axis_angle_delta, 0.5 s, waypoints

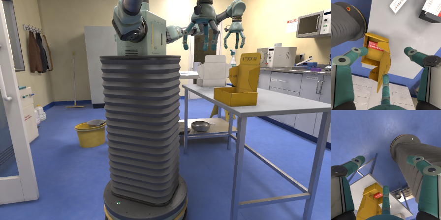R 379 -217 1115, -4 0 -100, -83 56 3, 105, tips 0 -60 147, 52 30 147, -52 30 147. L 481 424 1146, -1 -1 -100, 20 98 -1, 93, tips 0 55 147, 46 -27 147, -47 -27 146. Base. Camera 528 -1038 1071, -34 91 -25, 94 35 -1

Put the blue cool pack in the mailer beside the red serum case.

right position: 0.0 0.0 0.0; gripper: 10.5; thumb: 0.0 0.0 0.0; index: 0.0 0.0 0.0; middle: 0.0 0.0 0.0
left position: 4.3 14.7 0.0; rotation: 0.01 -0.02 -1.00 36.2; gripper: 9.3; thumb: 0.0 0.1 0.0; index: 0.0 0.0 0.0; middle: 0.0 0.0 0.1
base: 0.0 0.0 0.0
